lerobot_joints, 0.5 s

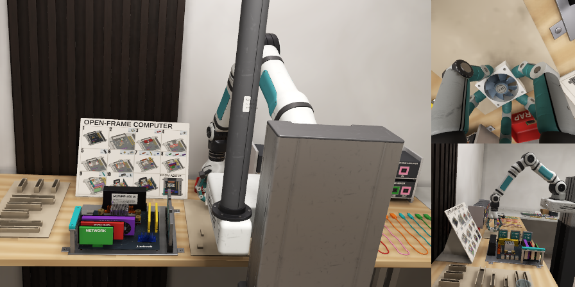R joints -14 51 98 0 33 13, 580 127 52, -3 0 -100, 100 0 -3, 53, tips 0 -39 146, 34 -12 146, 13 30 144, -12 30 144, -35 -12 146. Torso joints 753. Base. Camera -950 377 805, 93 -15 -33, -12 -99 9
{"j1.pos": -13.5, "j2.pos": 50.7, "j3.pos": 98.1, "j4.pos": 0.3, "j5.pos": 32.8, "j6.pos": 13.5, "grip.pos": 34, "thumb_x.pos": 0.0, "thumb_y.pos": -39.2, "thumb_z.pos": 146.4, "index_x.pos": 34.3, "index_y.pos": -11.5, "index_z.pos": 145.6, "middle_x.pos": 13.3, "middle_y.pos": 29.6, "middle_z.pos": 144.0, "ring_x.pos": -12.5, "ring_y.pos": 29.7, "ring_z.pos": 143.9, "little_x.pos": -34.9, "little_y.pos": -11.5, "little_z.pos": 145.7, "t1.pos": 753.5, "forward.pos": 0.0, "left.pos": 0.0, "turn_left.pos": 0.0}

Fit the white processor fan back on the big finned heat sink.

{"j1.pos": -13.6, "j2.pos": 45.1, "j3.pos": 100.1, "j4.pos": 0.3, "j5.pos": 36.2, "j6.pos": 13.6, "grip.pos": 24, "thumb_x.pos": 0.0, "thumb_y.pos": -6.9, "thumb_z.pos": 131.3, "index_x.pos": -3.7, "index_y.pos": 3.5, "index_z.pos": 121.6, "middle_x.pos": 18.0, "middle_y.pos": -6.9, "middle_z.pos": 128.7, "ring_x.pos": -18.1, "ring_y.pos": -7.8, "ring_z.pos": 128.6, "little_x.pos": 4.1, "little_y.pos": 1.7, "little_z.pos": 121.7, "t1.pos": 753.5, "forward.pos": 0.0, "left.pos": -0.1, "turn_left.pos": 0.0}
